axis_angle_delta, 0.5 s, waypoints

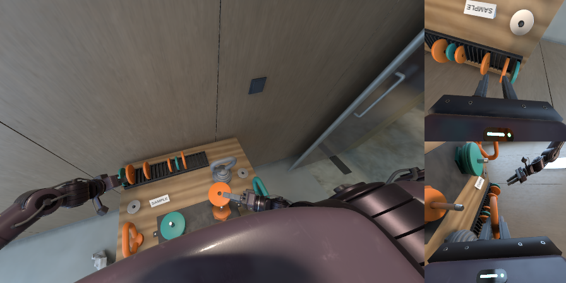R 278 -137 198, 58 78 -24, 6 25 97, 14. L 490 302 188, 48 -21 -85, -3 96 -26, 30. Base. Camera 125 -23 822, 57 -19 -80, -31 -95 0

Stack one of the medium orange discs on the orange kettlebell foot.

right position: -3.5 -0.6 -6.2; rotation: 0.92 -0.26 -0.31 15.5; gripper: 0.0
left position: 6.1 1.2 -4.1; rotation: 0.96 0.21 -0.18 15.5
base: 0.0 0.0 0.0
